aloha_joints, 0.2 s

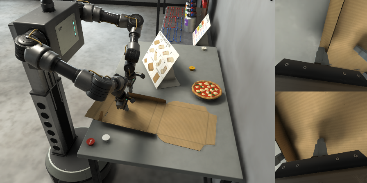R joints 71 11 -114 92 -46 -26 -11, 458 -22 16, 16 24 -96, -6 -97 -25, 0. L joints 80 13 -119 97 -61 -13 -12, 447 122 51, 0 1 -100, -8 -100 -1, 0. Torso joints 847. Base. Camera 781 -1054 1022, -18 76 -62, 97 23 0
[1.397, 0.234, -2.068, 1.693, -1.063, -0.230, -0.203, 0.00, 1.234, 0.187, -1.995, 1.611, -0.798, -0.457, -0.193, 0.00, 0.847, 0.000, 0.000, 0.000]

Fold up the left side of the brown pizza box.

[1.384, 0.214, -2.064, 1.667, -1.056, -0.229, -0.207, 0.05, 1.220, 0.183, -2.002, 1.588, -0.787, -0.453, -0.208, 0.00, 0.846, 0.000, 0.000, 0.000]
